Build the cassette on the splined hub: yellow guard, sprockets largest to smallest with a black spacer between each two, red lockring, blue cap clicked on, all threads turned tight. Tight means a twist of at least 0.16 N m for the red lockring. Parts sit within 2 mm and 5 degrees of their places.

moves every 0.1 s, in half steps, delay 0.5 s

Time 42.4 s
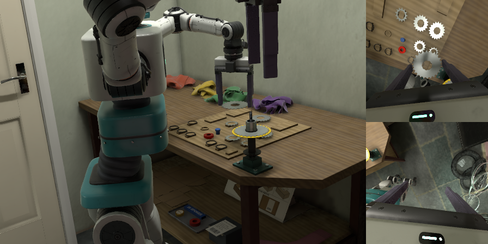C518 R536551475500600500507500400128e471514453 L539621647499600501591501458100e491546703

L517498414e549486429
L512518442
L507536469
L503546490
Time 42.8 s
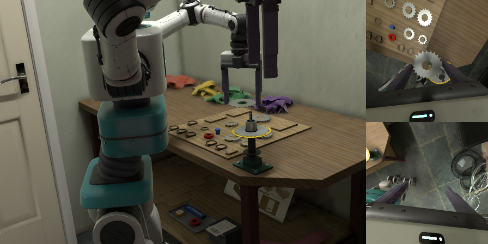C518 R536551475500600500507500400128e471514453 L543613624499600501591501458100e507539690

L500546498
L500528500
hold
hold
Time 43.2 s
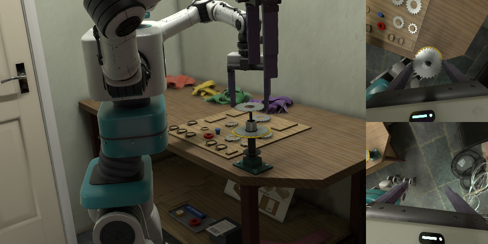C518 R536551474500600500507500400128e471514453 L546612606499600501591501458100e518537675

hold
L500506502
L500512502500498500500
L498520500
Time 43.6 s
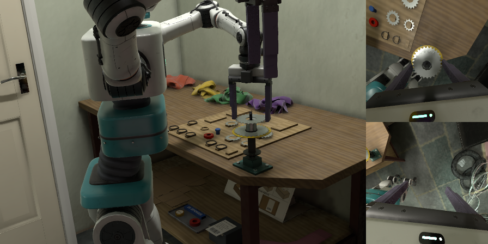C518 R536551475500600500507500400128e471514453 L547621605499600500591501458100e520541674

L500526500
L502532500
L500530500
L500518500
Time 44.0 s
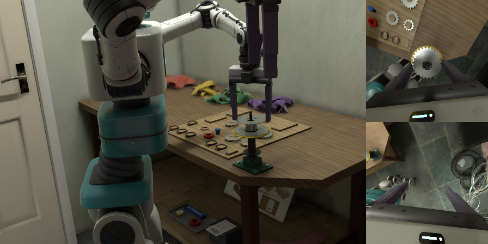C518 R536551475500600500507500400128e471514453 L547622605499600500591501458100e520541674

hold
hold
hold
L500500500500500500510
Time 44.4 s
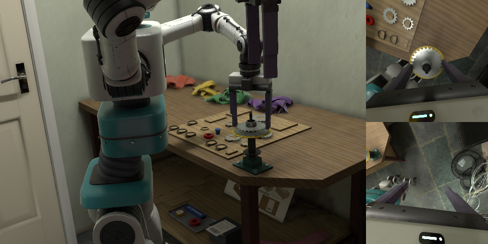C518 R536551475500600500507500400128e471514453 L547627605499600500591501459100e521544674

hold
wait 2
L500484500
L500454500e494474501
L500432500e490460501
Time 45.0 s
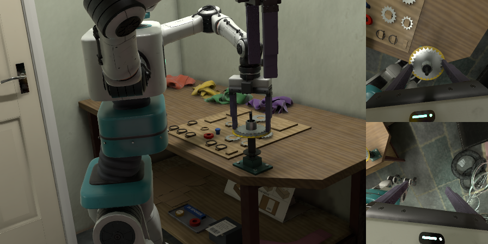C518 R536551475500600500507500400128e471514453 L547629605499600500591501459100e521546674

L498420502
L491432515
L479458534
L467484556
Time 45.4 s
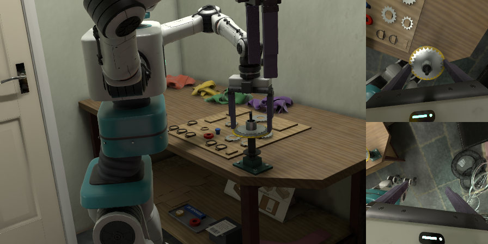C518 R536551475500600500507500400128e471514453 L547628605499600500591501459110e521545674

L455498575
L452516581500500500460
L453540575500500502460
L460564564502500502460e451530551
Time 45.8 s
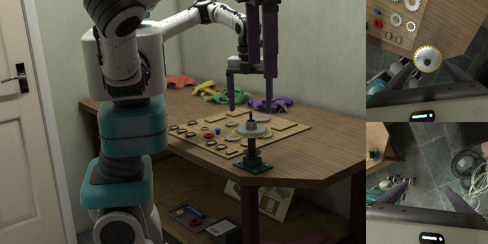C518 R536551475500600500507500400128e471514453 L546613606500600500591500459110e518537676

L469580553e462534538
L472588545e469538529
L474592541500500500460
L476590541500500500476
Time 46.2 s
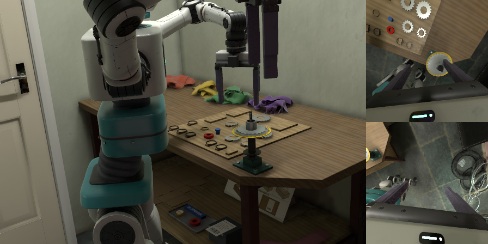C518 R536551475500600500507500400128e471514453 L539611619500600500591500459110e507539690

L476586539
L479574534
L484556526
L492534517
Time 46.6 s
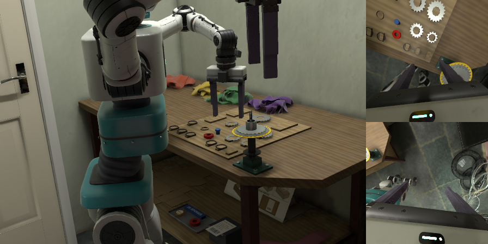C518 R536551475500600500507500400128e471514453 L530628634499600500591501459072e497547700

L497514506
hold
L500500500
hold
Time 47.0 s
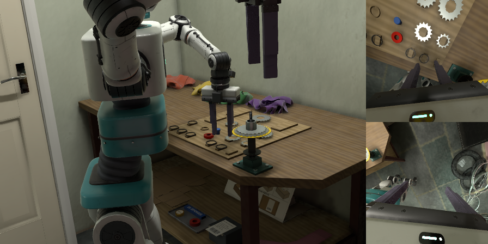C518 R536551475500600500507500400128e471514453 L525647642499600500591501459048e491556705

L500508500
L500524498
L500532498
L500530500e510508495
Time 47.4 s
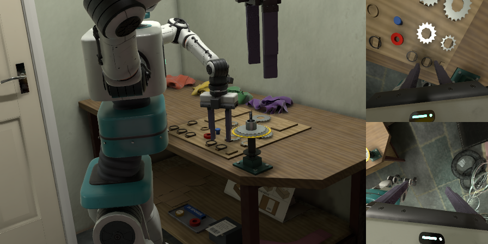C518 R536551475500600500507500400128e471514453 L523652644499600500591501459048e489558705

L500520500e510500495
L500508500e504500498
hold
hold
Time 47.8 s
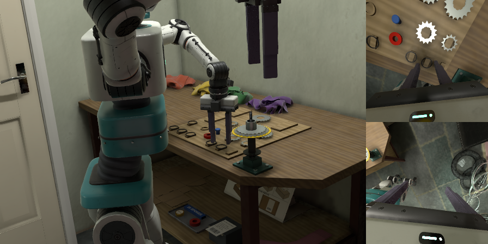C518 R536551475500600500507500400128e471514453 L523655644499600500591501459048e490559705

L500500500500500500482
hold
hold
hold
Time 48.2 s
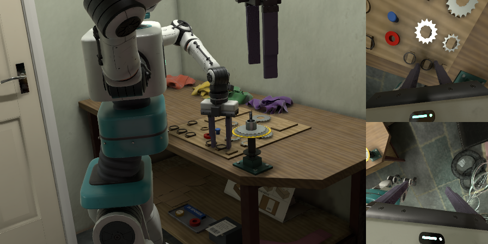C518 R536551475500600500507500400128e471514453 L523659644499600500591501459048e492560704

hold
hold
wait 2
L502470496
L505438491
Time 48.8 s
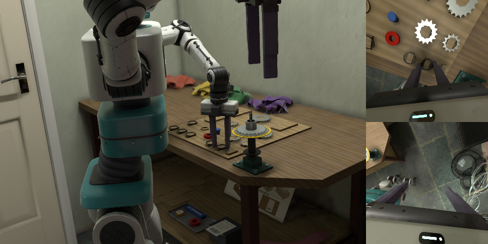C518 R536551475500600500507500400128e471514453 L523659644499600500591501459039e492560704

L514422479
L522416464
L527416453e540458476
L529420449e545456467
L531420447e545458463
L531420449e540460462
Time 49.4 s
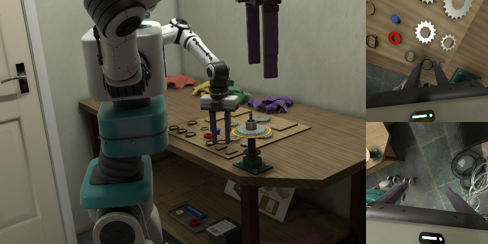C518 R536551475500600500507500400128e471514453 L524652643500600500591500459039e491557705

L531420449e538458460
L533424446
L538440438
L541460430
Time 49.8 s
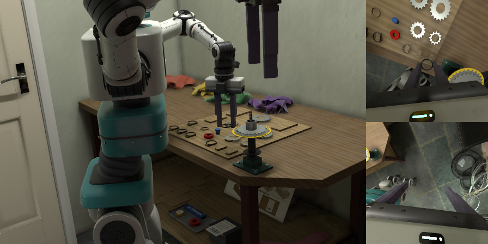C518 R536551475500600500507500400128e471514453 L530634634500600501591501459039e498549699

L541480432
L536500440
L524524459
L512540481
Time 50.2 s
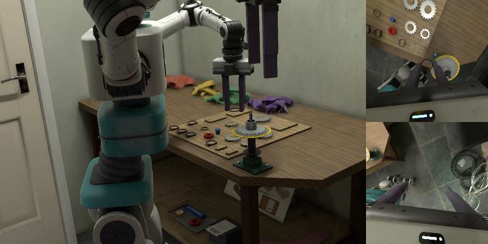C518 R536551475500600500507500400128e471513453 L536616622499600501591501459039e507540690

L505544493e507514493
L502542498
L500524500
hold
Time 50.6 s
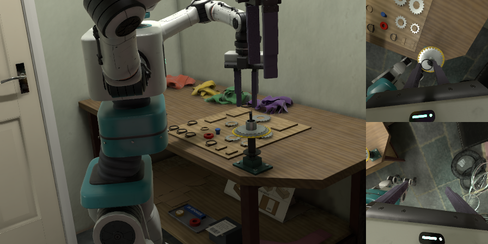C518 R536551475500600500507500400128e471514453 L544610609499600501591502459039e518537676

hold
hold
L500506500
L498512500
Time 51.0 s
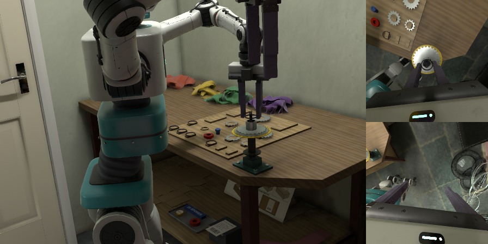C518 R536551475500600500507500400128e471514453 L546620604499600501591501459039e520540673

L498518500
L500522502
L500528502
L500528500
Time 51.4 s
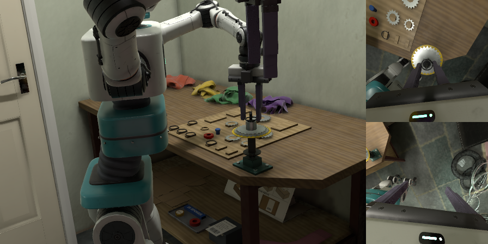C518 R536551475500600500507500400128e471514453 L546621604499600500591501459039e520541673

L500518500
hold
hold
hold
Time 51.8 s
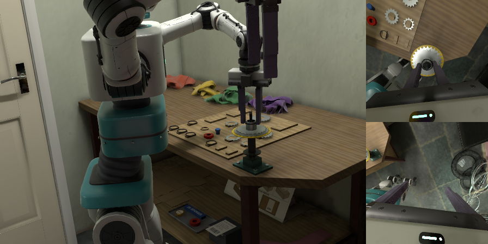C518 R536551475500600500507500400128e471514453 L546624604499600500591501459039e521543673

L500500500500498500510
hold
L500500500500500500500
hold
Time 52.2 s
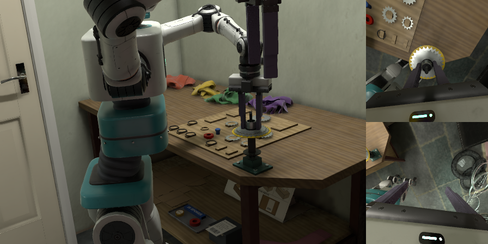C518 R536551475500600500507500400128e471514453 L546628604499600501591501459039e521545673

L500484500
L500454500
L500432502500500500540
L500426504500500500540e486460505
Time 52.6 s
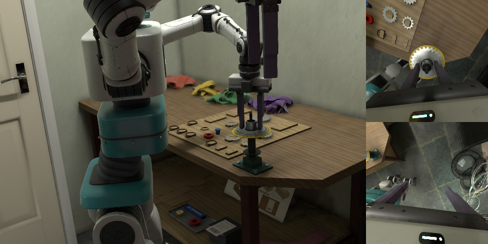C518 R536551475500600500507500400128e471514453 L546628604499600501592501460049e521545673

L504438516500500500528
L508462535
L512488557
L516506577
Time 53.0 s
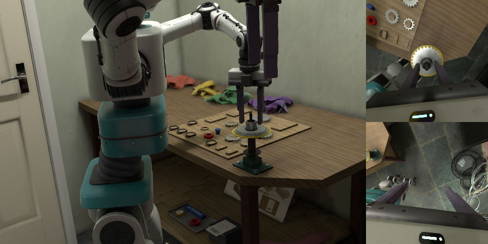C518 R536551475500600500507500400128e471514453 L546621604499600500591501460059e521543674

L519520589
L519530593
L520536595e460520546
L520540595
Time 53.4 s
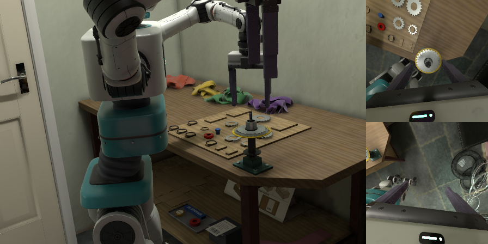C518 R536551475500600500507500400128e471514453 L548610610500600500591500460098e517537677

L519538593
L519538593
L519538593
L519540593
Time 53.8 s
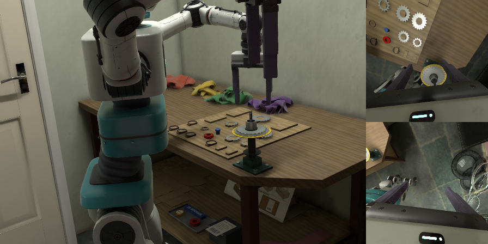C518 R536551475500600500507500400128e471514453 L552615630499600500591501459098e509541689

L521540592e474512519
L522538594
L522536594
L519538593
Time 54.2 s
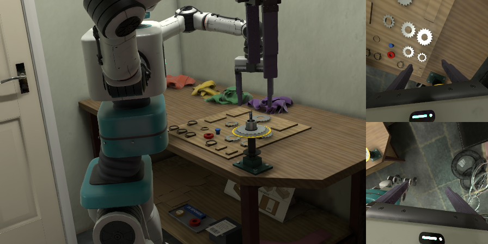C518 R536551475500600500507500400128e471514453 L557624650499600500591501459098e500547698

L519538593
L519538593
L519538593
L521538592502502498500e515514488
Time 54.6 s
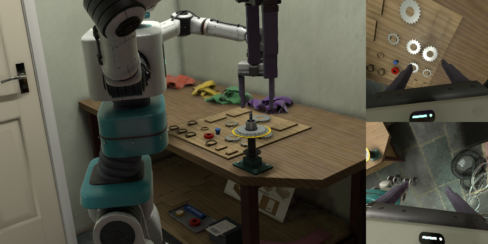C518 R536551475500600500507500400128e471514453 L561632671499600500591501459098e495551702

L521538592
L521536588
L516532577
L514524557
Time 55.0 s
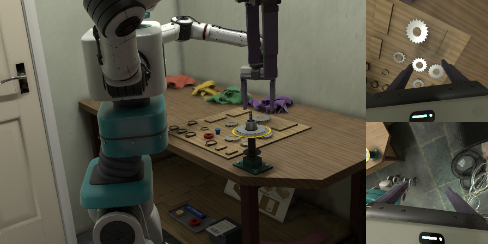C518 R536551475500600500507500400128e471514453 L566641692499600500591501459098e494556703

L509514533
L505506514
hold
hold
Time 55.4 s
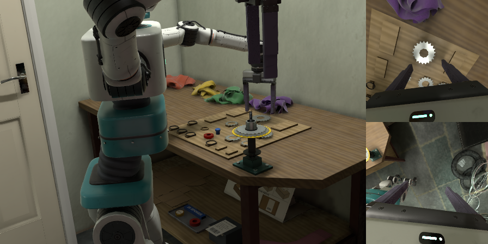C518 R536551475500600500507500400128e471514453 L570650712499600500591501459098e499560700

hold
L502514500
L502530500
L500534498
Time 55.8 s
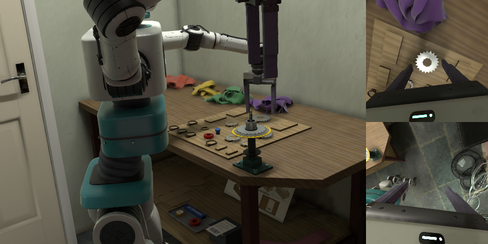C518 R536551475500600500507500400128e471514453 L572652719500600500591500459098e503564696

L498528500
L500514500
hold
hold
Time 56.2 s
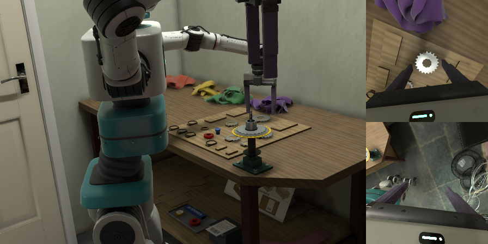C518 R536551475500600500507500400128e471514453 L572654718500600501591500459098e503565696

L500500500500500500481
hold
hold
hold
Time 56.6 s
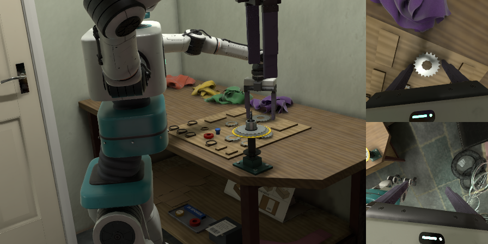C518 R536551475500600500507500400128e471514453 L572659718500600501591500459098e504568695

hold
hold
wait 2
L499468494
L496440482
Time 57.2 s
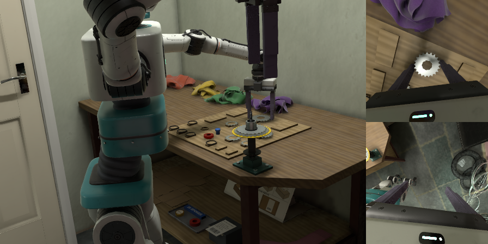C518 R536551475500600500507500400128e471514453 L572659718500600501591500459088e504568695

L489436453e467450529
L482448423
L481456407
L478458402
L478458398
L480460398e492478503
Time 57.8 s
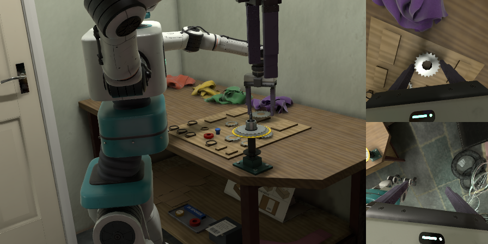C518 R536551475500600500507500400128e471514453 L572653717500600501591500459088e502564697

L480462400e506474495
L480460398
L478460398
L478460400
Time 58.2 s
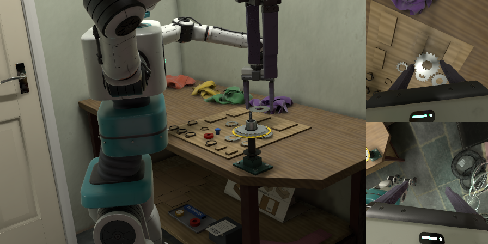C518 R536551475500600500507500400128e471513452 L567642698500600501591500459088e494556703

L480460400
L482460399e530476477
L478460400e535472470
L478460400e537474466
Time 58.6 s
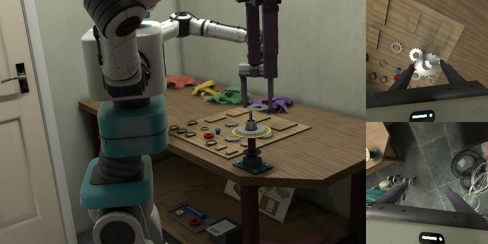C518 R536551475500600500507500400128e471514453 L562633675500600501591500459088e494551703

L480460398e540478462
L480460400e542474456
L478462400e543470447
L478466400e543472443
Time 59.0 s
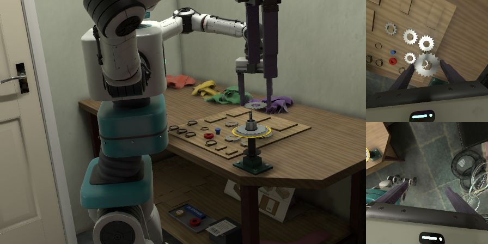C518 R536551475500600500507500400128e471514453 L557624653500600501591500459088e499547699

L480478403
L483494411
L488518439
L493538467498498500500
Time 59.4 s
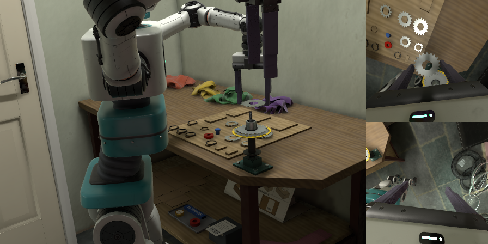C518 R536551475500600500507500400128e471514453 L552615631500600501591500459088e508541690

L497548488
L500544498
L500528500
hold
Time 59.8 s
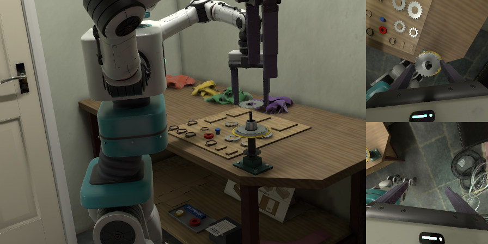C518 R536551475500600500507500400128e471513453 L548611609500600501591501459088e517537677

hold
hold
L500504500
L500510500
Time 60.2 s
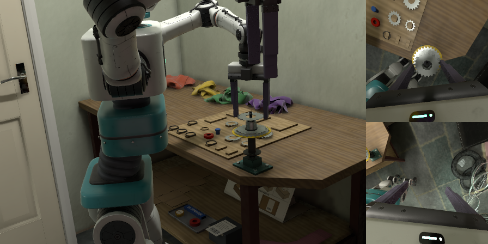C518 R536551475500600500507500400128e471514452 L546619605500600501591501460088e520541674

L500516500
L500522500e502504498
L500526500
L500526500
